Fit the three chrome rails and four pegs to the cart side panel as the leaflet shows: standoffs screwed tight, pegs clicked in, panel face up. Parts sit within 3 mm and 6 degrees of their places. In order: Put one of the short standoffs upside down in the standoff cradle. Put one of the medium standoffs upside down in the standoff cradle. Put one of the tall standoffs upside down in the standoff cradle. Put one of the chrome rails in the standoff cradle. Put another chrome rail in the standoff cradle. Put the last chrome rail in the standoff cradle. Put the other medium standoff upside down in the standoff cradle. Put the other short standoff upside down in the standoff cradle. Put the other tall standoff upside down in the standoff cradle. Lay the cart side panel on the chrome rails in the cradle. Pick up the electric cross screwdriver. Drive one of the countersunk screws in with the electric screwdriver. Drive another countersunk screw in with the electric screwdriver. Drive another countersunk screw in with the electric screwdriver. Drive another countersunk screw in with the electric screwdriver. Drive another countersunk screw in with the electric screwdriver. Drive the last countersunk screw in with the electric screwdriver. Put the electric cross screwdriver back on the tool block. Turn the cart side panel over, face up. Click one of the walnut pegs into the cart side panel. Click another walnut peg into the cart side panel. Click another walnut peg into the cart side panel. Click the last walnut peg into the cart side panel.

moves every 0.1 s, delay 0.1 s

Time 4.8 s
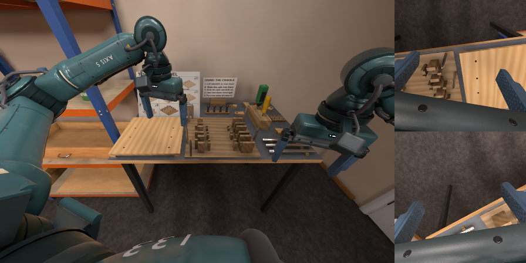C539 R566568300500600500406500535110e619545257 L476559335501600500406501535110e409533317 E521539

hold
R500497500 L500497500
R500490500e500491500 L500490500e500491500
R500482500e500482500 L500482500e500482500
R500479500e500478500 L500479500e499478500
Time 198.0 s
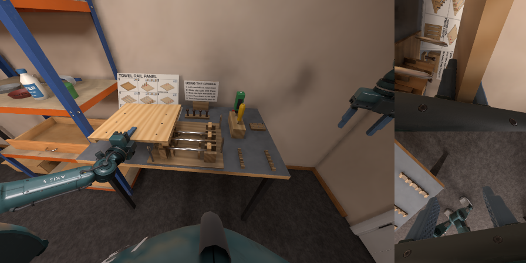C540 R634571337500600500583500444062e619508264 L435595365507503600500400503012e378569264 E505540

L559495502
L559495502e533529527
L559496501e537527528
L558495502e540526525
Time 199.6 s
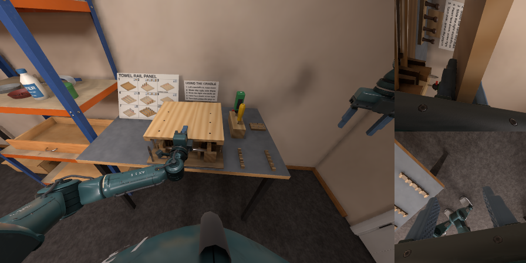C540 R634571337500600500583500444062e618508264 L486595368508500600499400500012e412590285 E505540

hold
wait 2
L500495499505499500500
hold
hold
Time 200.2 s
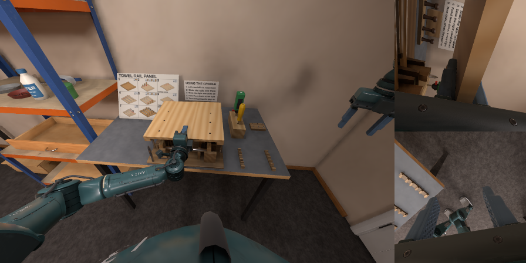C540 R634571337500600500583500444062e618508264 L486595368508499600499400499012e412591285 E505540

hold
L500499497504501500500
L500502494503501500500
L500505495
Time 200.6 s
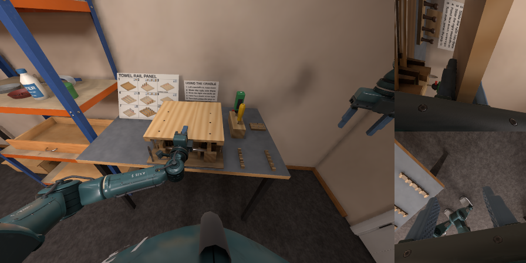C540 R634571337500600500583500444062e618508264 L486596367509500600500400500012e412591285 E505540

L500505498
L500505500
L500506499
L500507499
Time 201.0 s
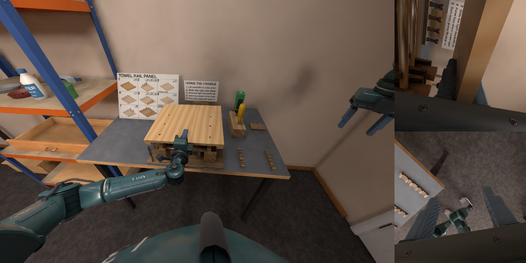C540 R634571337500600500583500444062e618508264 L486600366509500600500400500012e412592284 E505540

L500508499504500500500
L500508500
L500508500
L500508499502501500500
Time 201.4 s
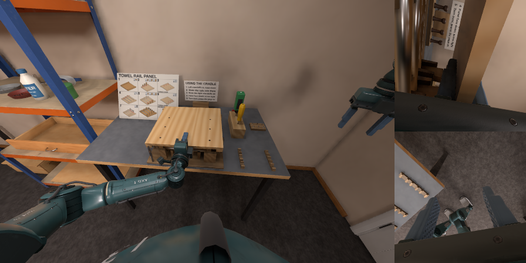C540 R634571337500600500583500444062e618508264 L486605366509500600500400500012e413594282 E505540

L500506499
L500506499
L500505499502500500500
L500501499
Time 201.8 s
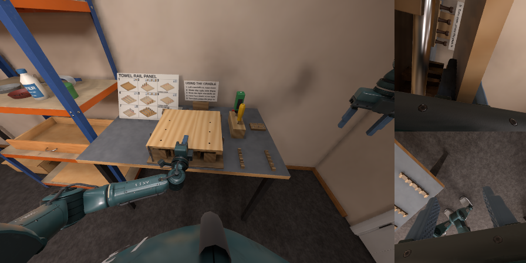C540 R634571337500600500583500444062e618508264 L486609366509500600501400500012e414595282 E505540

L500500500
hold
hold
L500499500498500499514
L500498497
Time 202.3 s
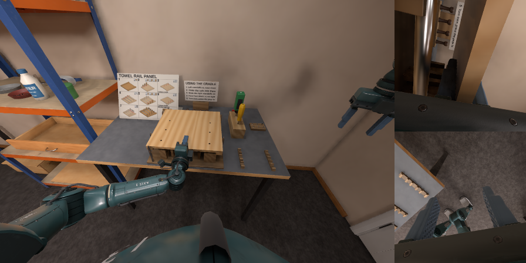C540 R634571337500600500583500444062e618508264 L486608367509501600501400501012e414595282 E505540

L499498484e493499496
L497499469
L495500459
L493500456
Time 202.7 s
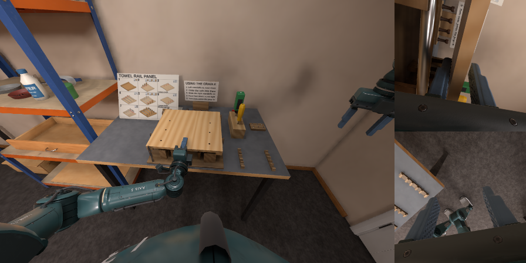C540 R634571337500600500583500444062e618508264 L485608355509502600500400502026e410596278 E505540

L486499456
L476499459e473495479
L462498466e462484478
L451498472e455474476
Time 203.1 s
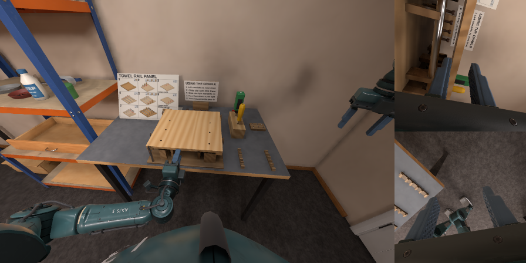C540 R634571337500600500583500444062e618508264 L476608338509502600500400502026e398594269 E505540

L445498475
L445498477
L454498481
L465498485
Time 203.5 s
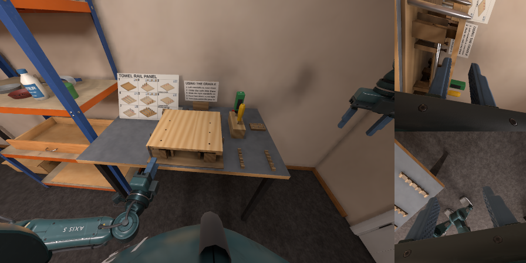C540 R634571337500600500583500444062e618508264 L454606328509502600500400502026e381579258 E505540

L481499492
L493500498
hold
hold
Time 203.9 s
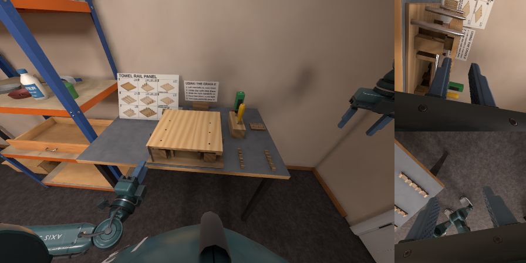C540 R634571337500600500583500444062e618508264 L449606326509501600500400501026e377575255 E505540

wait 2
L500501500
L500502500
L500502500
hold
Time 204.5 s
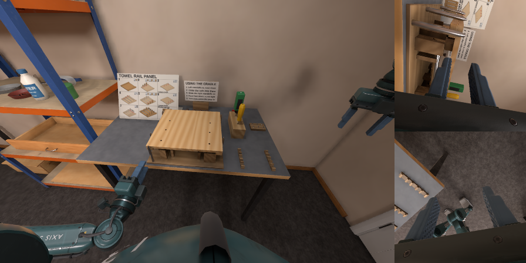C540 R634571337500600500583500444062e618508264 L449607326509501600500400501026e378575255 E505540

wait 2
B503499505
B509498517
B516496532
B523494545
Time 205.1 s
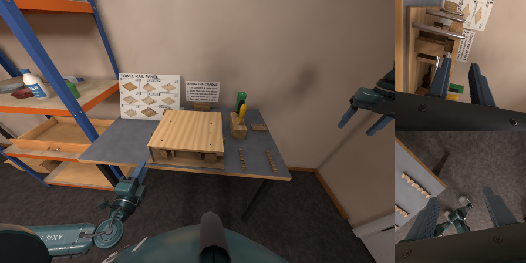C540 R634571337500600500583501444062e618508267 L449607326509501600500400501026e377575254 E505540

B530493557
B535492566
B538492572
B538492574
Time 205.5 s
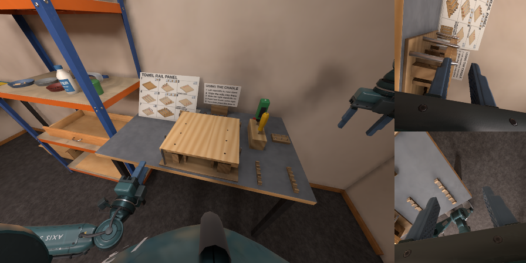C540 R634571337500600500583500444062e618508269 L449607326509501600500400501026e377575254 E505540

B538492573
B536492569
B532493562
B526494551
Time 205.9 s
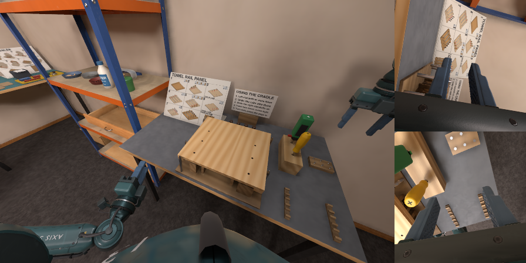C540 R634571337500600500583500444062e618508268 L449607326509502600500400502026e377575254 E505540

B519495538
B512497524
hold
hold
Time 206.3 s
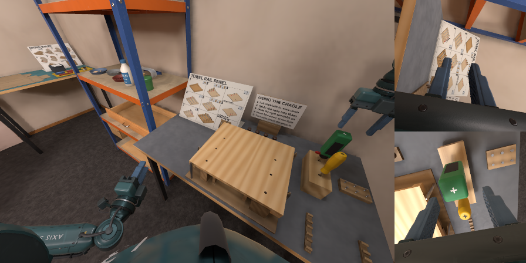C540 R634571337500600500583500444062e618508264 L449607326509502600500400501026e377575255 E505540

hold
hold
hold
hold
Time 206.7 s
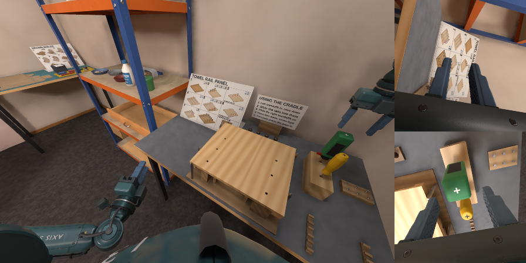C540 R634571337500600500583500444062e618508264 L449607326509501600500400501026e378575255 E505540

hold
E497500
E479499
E449497
E415495
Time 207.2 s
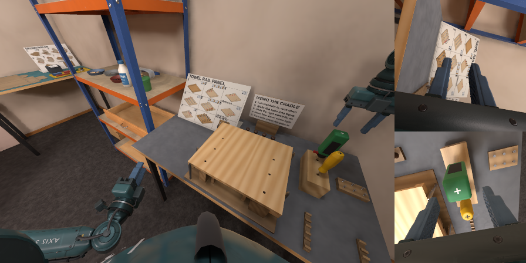C540 R625571347500600500587500450062e615508273 L442607322502501600500400501026e376575246 E501540

E392494
E387494
E402495
E434497
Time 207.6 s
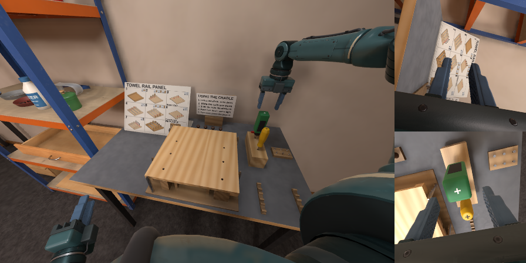C538 R561572388500600500600500493062e584508317 L406608286458501591500400501026e380576189 E475538

hold
hold
hold
hold
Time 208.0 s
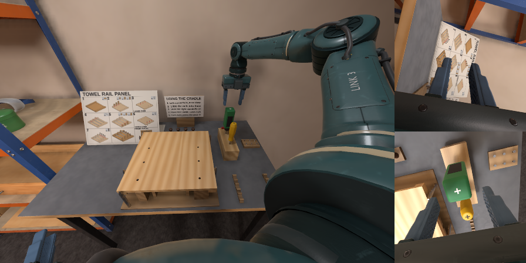C538 R541572394500600500600500505062e572509327 L400608274447501585499400501026e385576175 E468538

hold
hold
R500499500500517500500
R500499500500533499500
R500498500501540499500
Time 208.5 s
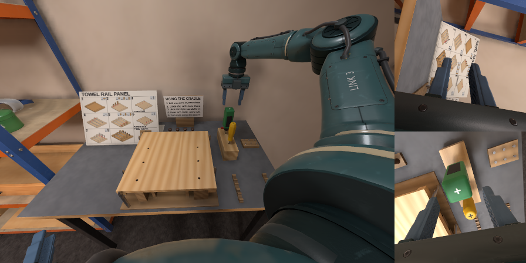C538 R541571394500600500598500482062e571508327 L400608274447501585499400501026e385576174 E468538

R499498500501541499500
R500499500500541500500
R500499501500541500500e493494499
R500499501500541499500e496497500
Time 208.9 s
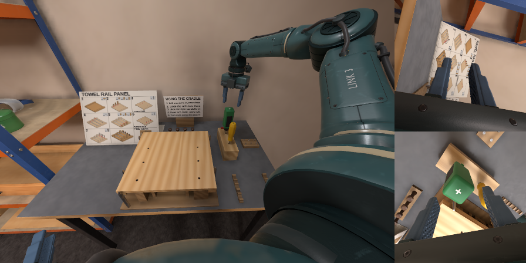C538 R540571394499600500571500429062e570506326 L400608274447501585499400501026e385576174 E468538

R499498500501541499500
R500499500501541499500
R500499500500538499500e500502500
R499502501500527500500
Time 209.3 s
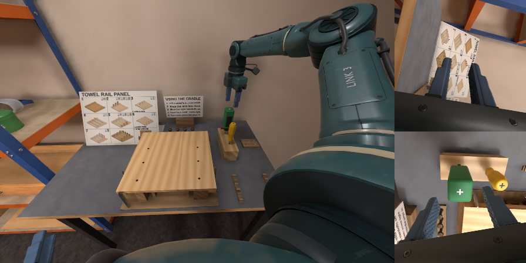C538 R540570395500600500520500402062e569505326 L400608274447501585499400501026e385576175 E468538

R499506502500515500500
R499504501500506500500
hold
hold
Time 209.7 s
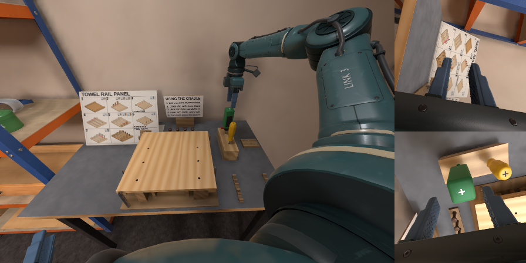C538 R540572395500600500506500400062e569506327 L400608274447501585499400501026e385576175 E468538

hold
R498513500
R497526499500499500500
R498533499
R499532499
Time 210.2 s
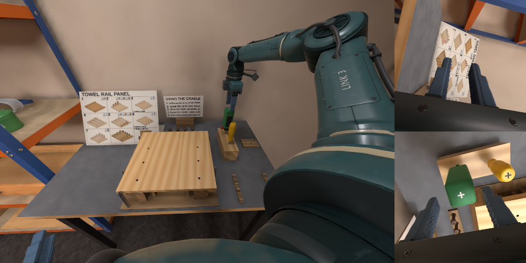C538 R539579395500600500507500400062e569509328 L400608274447501585499400501026e385576174 E468538

R500532499
R501531500
R500530500
R500526500
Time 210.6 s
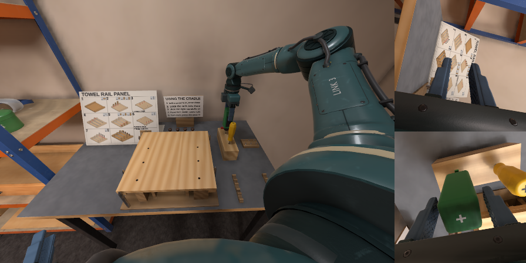C538 R539592395500600500507500400062e569515331 L400608274447501585499400501026e385576174 E468538

R500515500
R500505500
hold
R500500500500500500460
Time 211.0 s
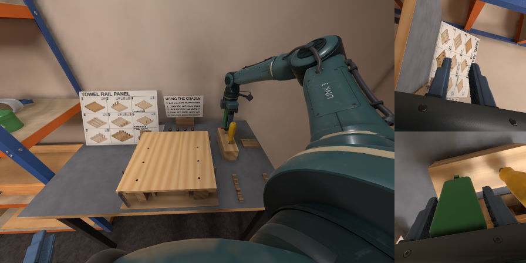C538 R539598395500600500507500400062e568516331 L400608274447501585499400501026e385576174 E468538

R500500500500500500460
R500500500500500500460
hold
R500499500500500500460
R500500500500500500460
